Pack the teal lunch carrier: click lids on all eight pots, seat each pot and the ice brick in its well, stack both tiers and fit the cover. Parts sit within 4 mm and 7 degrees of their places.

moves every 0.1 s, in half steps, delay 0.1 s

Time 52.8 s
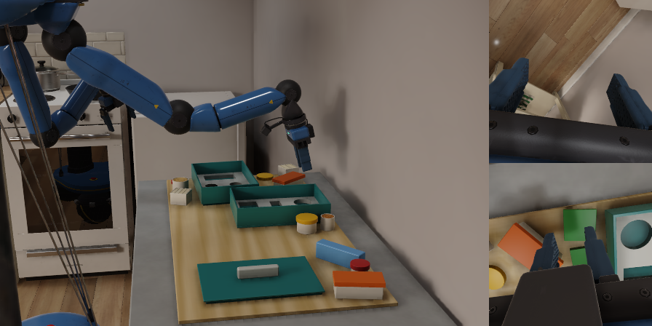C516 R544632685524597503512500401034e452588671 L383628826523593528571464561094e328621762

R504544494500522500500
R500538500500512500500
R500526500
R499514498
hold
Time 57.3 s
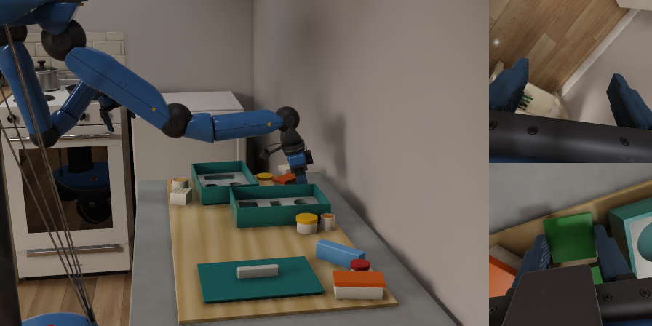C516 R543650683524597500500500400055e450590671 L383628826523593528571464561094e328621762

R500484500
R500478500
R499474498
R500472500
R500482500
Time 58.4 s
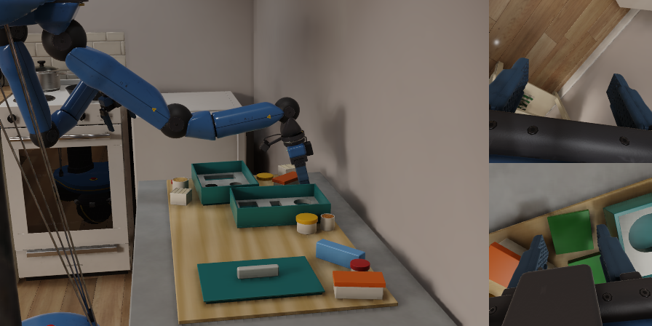C516 R543642683524597500500500400061e450590671 L383628826523593528571464561094e328621762

R498484501
R498508501
R500530500
R500546500
R500546500
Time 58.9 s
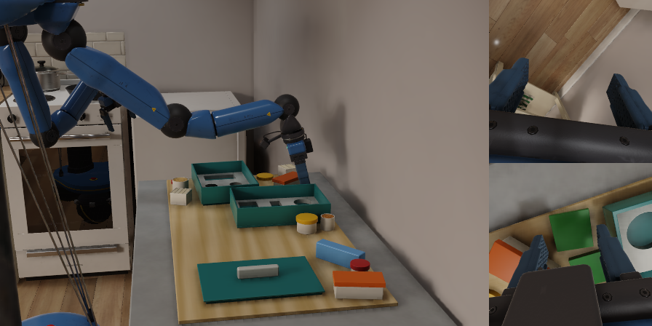C516 R543642684524597500500500400061e450591671 L383628826523593528571464561094e328621762

R497534499
R500520500500500500460
R500510500500500500460
R500504500500500500460
R497504499500500500460
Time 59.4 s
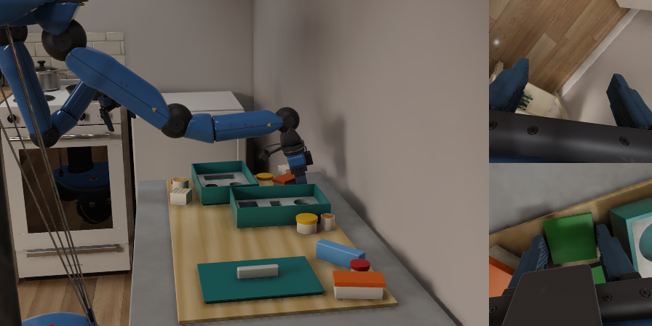C516 R543650684524597500500500400055e450590671 L383628826523593528571464561094e328621762

R497504499500500500490
R500504500501500502490
R500504500501500502490
hold
hold
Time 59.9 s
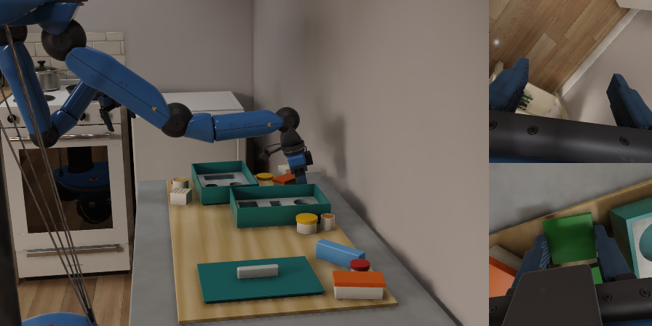C516 R543650684524597500500500400055e450590671 L383627826523593528571464561094e328621762

hold
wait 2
R497490499
R498474501
R501452502500496500500
R498440510500490500500
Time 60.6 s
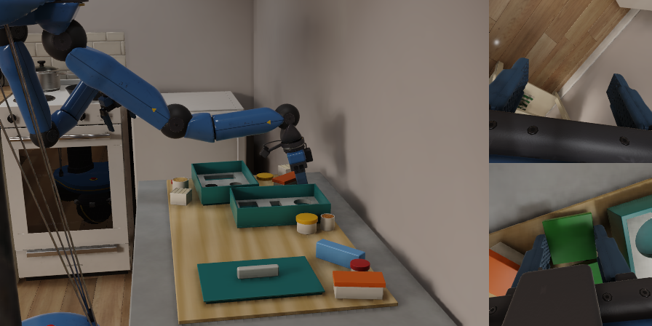C516 R543647684524597500500500400055e450591671 L383628826523593528571464561094e328621762

R495446533500484500500
R493460560500480500500
R491476585500476500500
R487488601500472500500
R486496608500470500500
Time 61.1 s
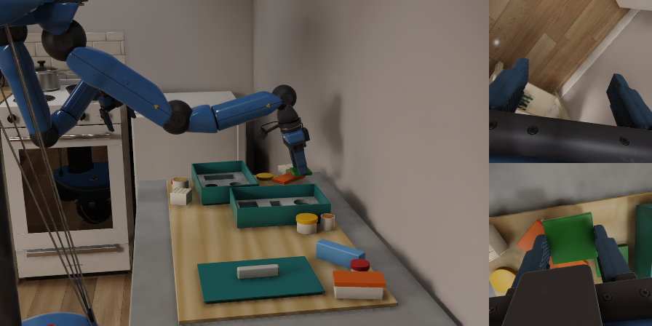C516 R541636699524597505519500402055e450589676 L383627826523593528571464561094e328621762

R485498607500472500500
R486498593500474500500
R490498578500478500500
R494500557502484499500
R495500535502490499500
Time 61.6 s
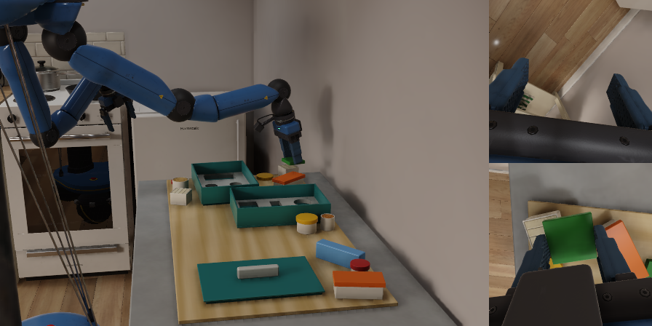C516 R538635725522597510542499409055e451583688 L383628827523593528571464561094e328621762

R496498517
hold
hold
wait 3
R501500497
hold
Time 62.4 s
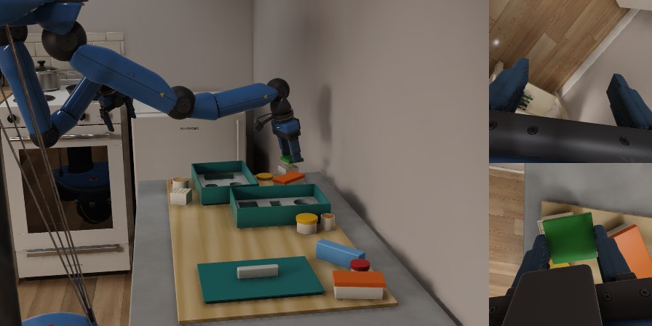C516 R537635728522597511545500411055e451581691 L383628827523593528571464561094e328621762

hold
hold
R491500510
R485504522
R487514521
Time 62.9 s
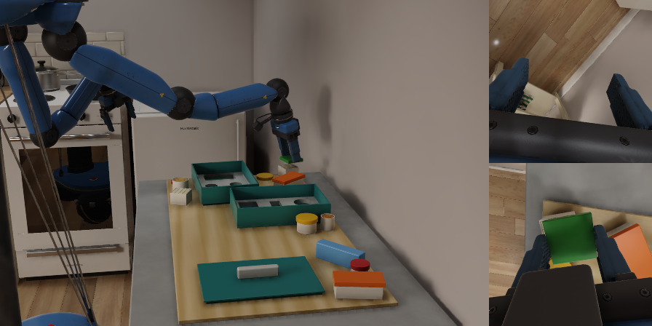C516 R536636730522597511545500411055e451582691 L383627826523593528571464561094e328621762

R492522517
R495522509
R498518501
R500518500
R500518500
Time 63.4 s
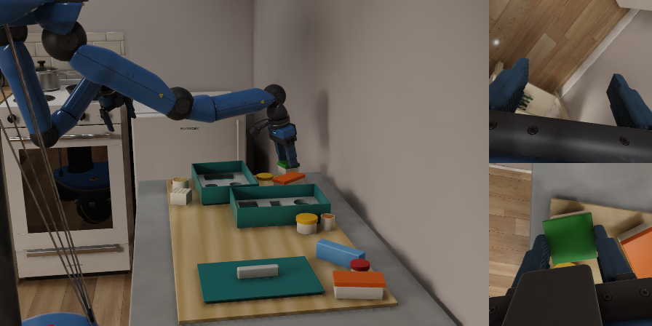C516 R535641733522597511545500411055e450582692 L383628827523593528571464561094e328621762

R500518500
R500518500
R497526499
R497532499
R497534499
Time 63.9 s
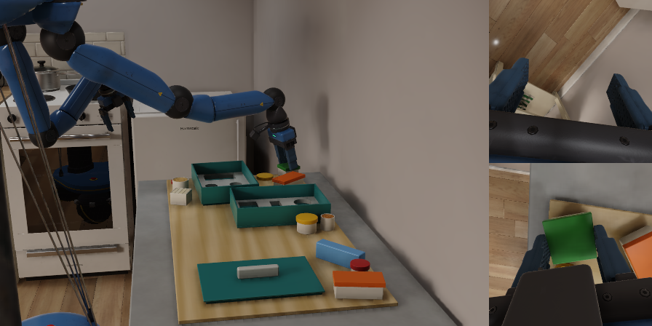C516 R535643733523597511545500410055e450581693 L382627826524593528571464561094e328621762

R499530498
R499518498
R499506498
R497494499
R497482499
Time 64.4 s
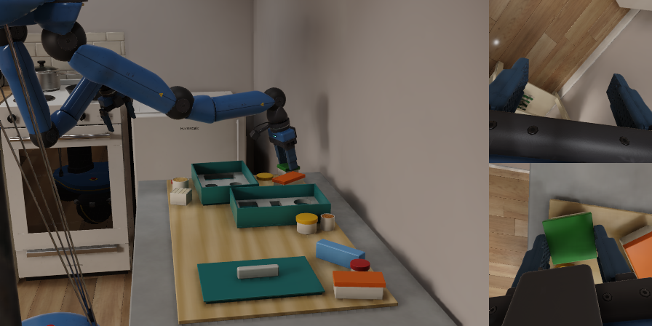C516 R535643733522597511545500411055e450582693 L383628827523593528571464561094e328621762

R499472498
R499470498
R498482501
R501494502
hold
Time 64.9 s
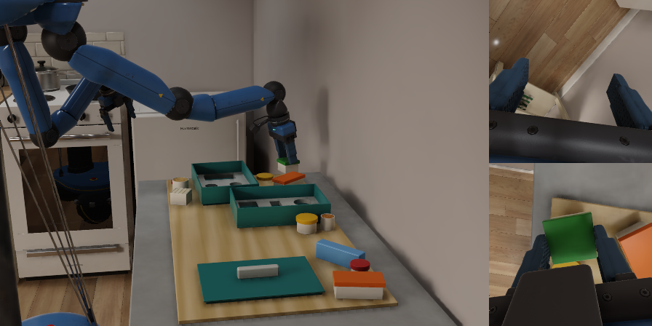C516 R535638733522597511545500411055e450582692 L383627826523593528571464561094e328621762

R500498500
hold
R497500499
R499508498
R500518500
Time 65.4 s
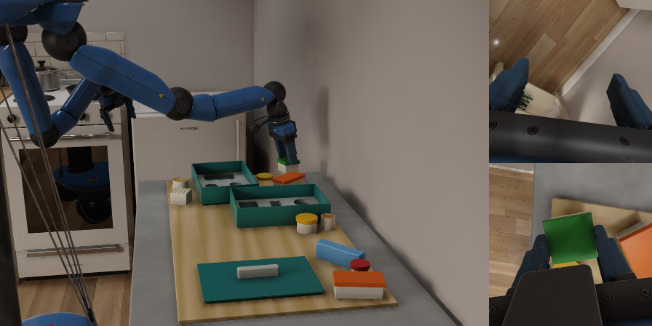C516 R535638733522597511545500411055e450582692 L383627826523593528571464561094e328621762

R500520500
R500518500
R500514500
R500506500500500500514
hold
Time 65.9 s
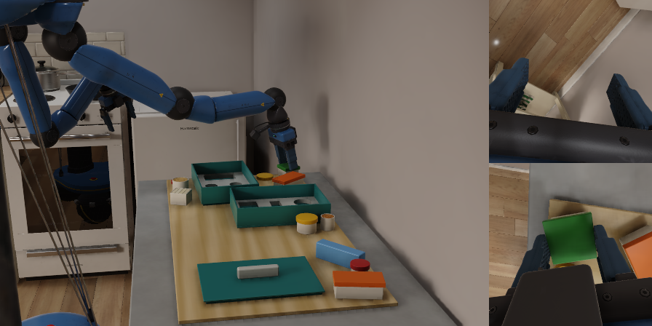C516 R535643733522597511545500411055e450582693 L383627826523593528571464561094e328621762

R497498499
R500496500
hold
hold
hold
hold
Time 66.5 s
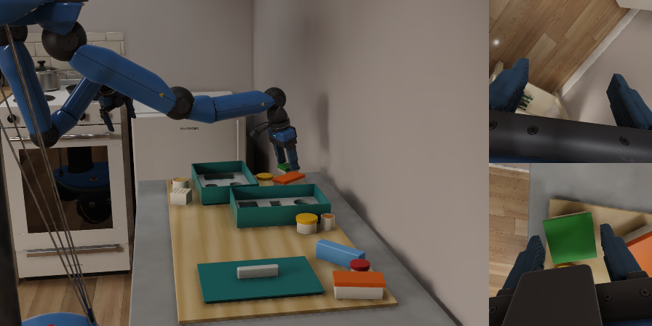C516 R535643733521597511545500411069e450582693 L383628826523593528571464561094e328621762

hold
R500488500500498500500
R499474498498494501507
R496470486499486503500
R495470474497476503500
R493478459496468506500
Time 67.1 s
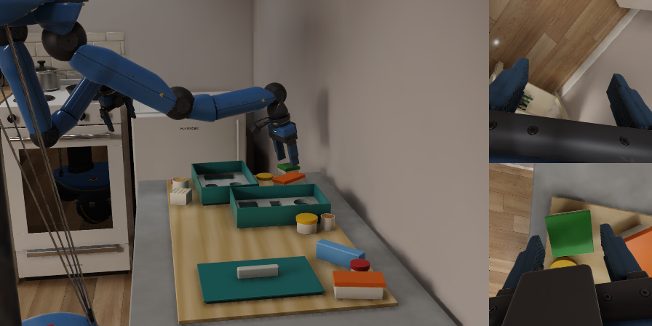C516 R535638732520597511550500413069e450582692 L383628827523593528571464561094e328621762

R492486451496464506500
R492494445496464506500
R490496446496464506500
R490498446493464505500
R490500446493464503500
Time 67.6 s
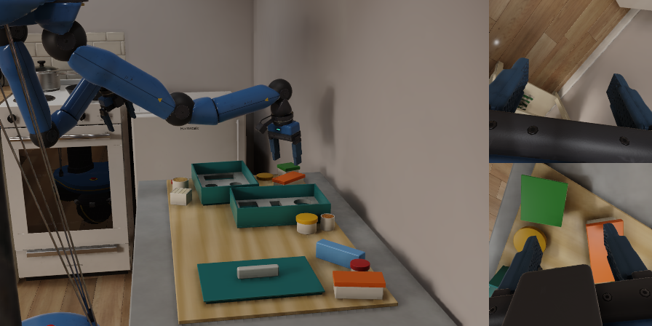C516 R532635718511599513576500435076e451585684 L383628826523593528571464561094e328621762

R490502446494464502500
R489502444493464505500
R490502446493464503500
R492506445493464503500
R492508445493464503500
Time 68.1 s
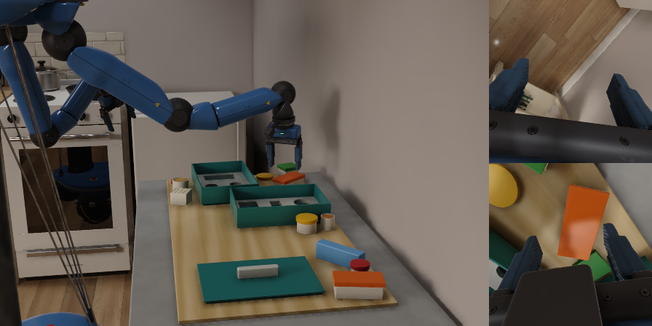C516 R529635703504599509594500465076e450588678 L383628826523593528571464561094e328621762

R490510446492464501500
R491516449494464501500
R492520451494466501500
R492524460494468501500
R494526472494474501500
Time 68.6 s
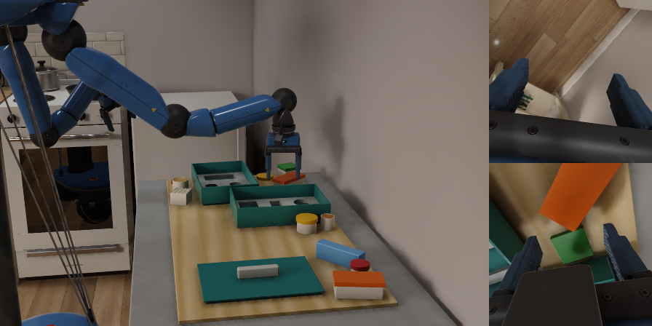C516 R527639688500600503600500499076e449592672 L383628826523593528571464561094e328621762

R498524486496482500500
R498516494497488499500
R499506498
hold
hold
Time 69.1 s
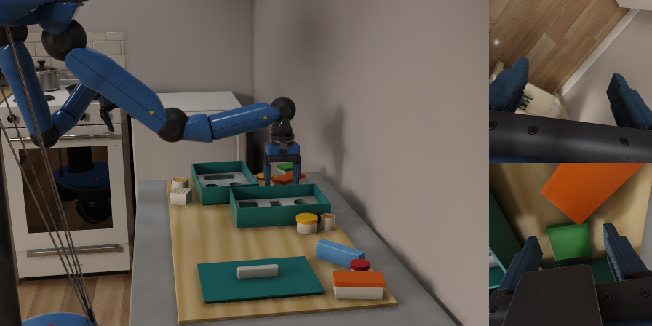C516 R526645684500600500599500515076e448593671 L383628827523593528571464561094e328621762

hold
R498502490
R497506477
R498518475
R498530481
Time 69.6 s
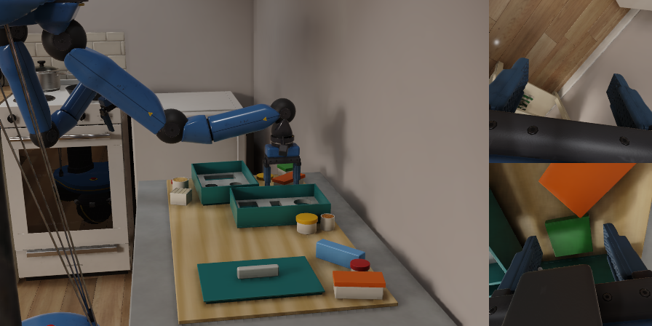C516 R526646681500600500599500515076e447594670 L383628827523593528571464561094e328621762

R499528492
R499518498500500500460
R500510500499498498460
R498506501500500500460
R498502501500500500460
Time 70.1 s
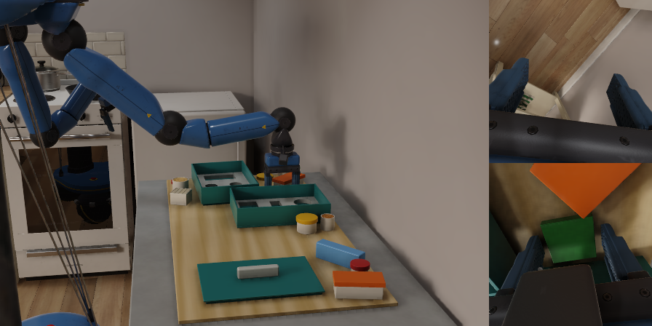C516 R526651679500600500599500516064e446595669 L383628827523593528571464561094e328621762

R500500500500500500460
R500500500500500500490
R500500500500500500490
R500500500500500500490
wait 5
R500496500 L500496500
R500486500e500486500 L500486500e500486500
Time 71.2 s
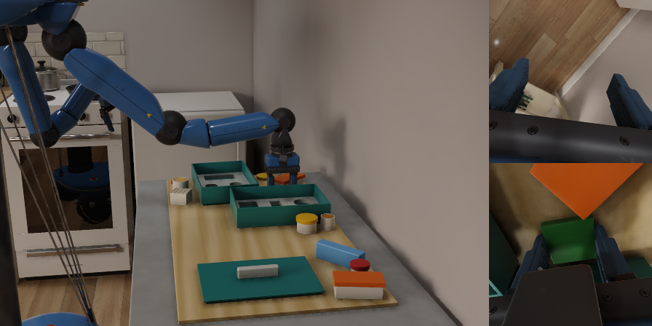C516 R526652679500600500599500515055e446595669 L383627826523593528571464561094e328621762

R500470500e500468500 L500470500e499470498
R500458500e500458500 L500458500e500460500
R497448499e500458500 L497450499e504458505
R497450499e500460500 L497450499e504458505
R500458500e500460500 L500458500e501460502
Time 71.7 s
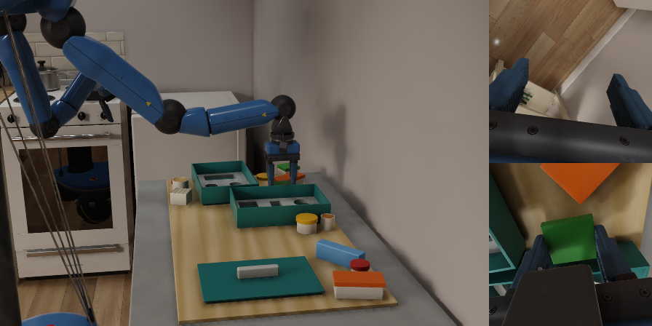C516 R526641679500600500599500515056e446587669 L383617826523593528571464561094e329613762

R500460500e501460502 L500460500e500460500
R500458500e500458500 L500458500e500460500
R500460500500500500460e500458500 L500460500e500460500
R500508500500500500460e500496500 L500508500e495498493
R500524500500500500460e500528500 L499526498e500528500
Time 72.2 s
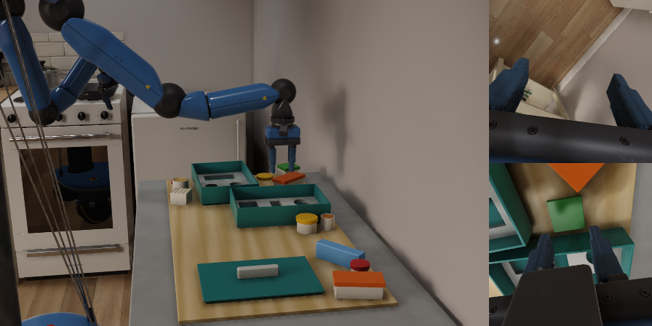C516 R526631679501600500599499515045e446576669 L383606827523593528571464561094e329601763

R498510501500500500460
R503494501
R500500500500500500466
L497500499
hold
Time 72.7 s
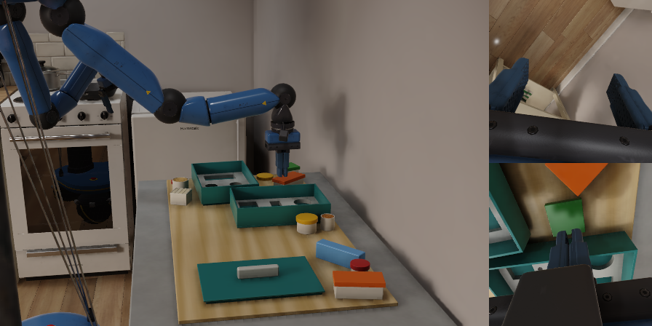C516 R526634679500600500599500515000e446579669 L383610826523593528571464561094e329605763

R497500499501500502540
R499504503505500502540
R500512504509500501540
R499522503514502503540
R496530502521502504540
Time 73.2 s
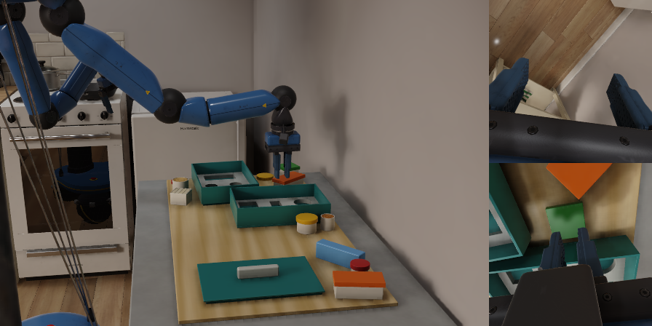C516 R526636680499600505599500515026e446579668 L383610827523593528571464561094e329605763

R498530501523502503540
R500528500521502504536
R500520500514500503500
R500512500509500501500
R500506500
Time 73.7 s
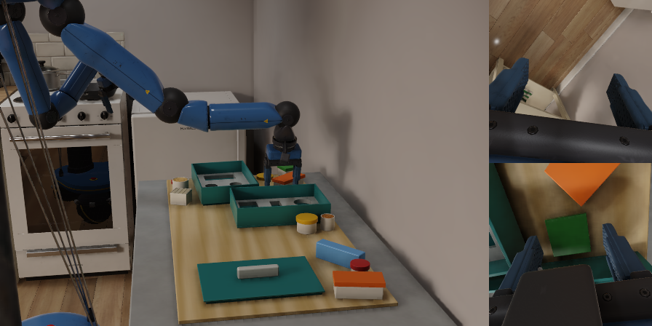C516 R525644680496597522599501514076e448578664 L383610826523593528571464561094e329605763

hold
hold
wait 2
R496504495
R494510492
R494518492
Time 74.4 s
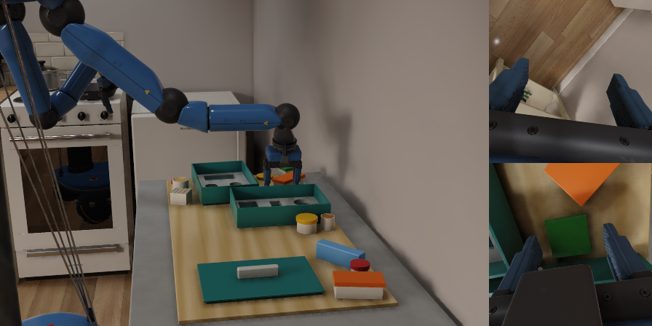C516 R525644680496597524599500514076e448578663 L383610826523593528571464561094e329605763

R496526495
R497522499
R500514500502500499460
R500508500502500499460
R500506500500500500460
